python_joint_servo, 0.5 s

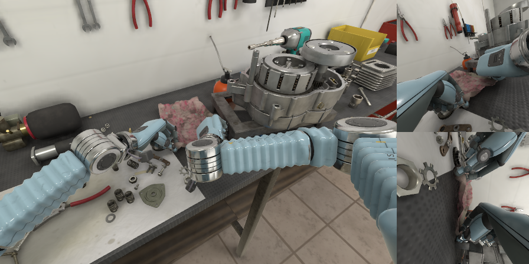R joints 55 55 -69 121 3 -104 47, 536 -247 922, 2 -75 -66, 100 2 1, 0, tips 16 75 126, 19 89 127, 7 69 67, -9 65 58, -22 62 51. L joints 49 34 -46 101 44 -44 41, 555 -96 923, -12 -40 -91, -84 53 -13, 0, tips 17 -82 125, 17 -97 128, 6 -58 80, -9 -58 63, -21 -61 52. Torso joints 392. Head -19 41. Camera 126 -27 1358, 71 -24 -66, -32 -95 0
right.servo_j([0.962, 0.955, -1.197, 2.110, 0.060, -1.823, 0.817])
right.gripper.move(0.000)
right.move_thumb(0.016, 0.075, 0.126)
right.move_index(0.019, 0.089, 0.127)
right.move_middle(0.007, 0.069, 0.067)
right.move_ring(-0.009, 0.065, 0.058)
right.move_little(-0.022, 0.062, 0.051)
left.servo_j([0.847, 0.587, -0.809, 1.757, 0.770, -0.767, 0.715])
left.gripper.move(0.000)
left.move_thumb(0.017, -0.082, 0.125)
left.move_index(0.017, -0.097, 0.128)
left.move_middle(0.006, -0.058, 0.080)
left.move_ring(-0.009, -0.058, 0.063)
left.move_little(-0.021, -0.061, 0.052)
torso.move(0.392)
head.move(-0.325, 0.721)

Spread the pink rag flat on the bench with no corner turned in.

right.servo_j([0.944, 1.001, -1.218, 2.196, 0.044, -1.823, 0.844])
right.move_thumb(0.018, 0.092, 0.119)
right.move_index(0.022, 0.069, 0.118)
right.move_middle(0.007, 0.068, 0.066)
right.move_ring(-0.010, 0.065, 0.058)
right.move_little(-0.021, 0.062, 0.051)
left.servo_j([0.845, 0.584, -0.809, 1.783, 0.754, -0.802, 0.739])
left.move_thumb(0.019, -0.102, 0.116)
left.move_index(0.022, -0.073, 0.119)
left.move_middle(0.006, -0.058, 0.075)
left.move_ring(-0.010, -0.058, 0.063)
left.move_little(-0.021, -0.061, 0.053)
